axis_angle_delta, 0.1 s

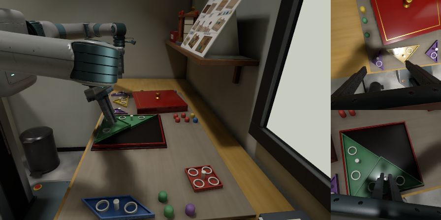R 469 -50 865, 32 -12 -94, -34 -94 0, 13. L 469 402 970, 0 0 -100, 0 -100 0, 128. Base. Camera 598 -800 1247, 12 91 -40, 99 -12 4

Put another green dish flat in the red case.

right position: 0.0 0.1 -0.5; rotation: 0.53 -0.76 0.37 0.1; gripper: 0.8
left position: 0.0 0.0 0.0
base: 0.0 0.0 0.0
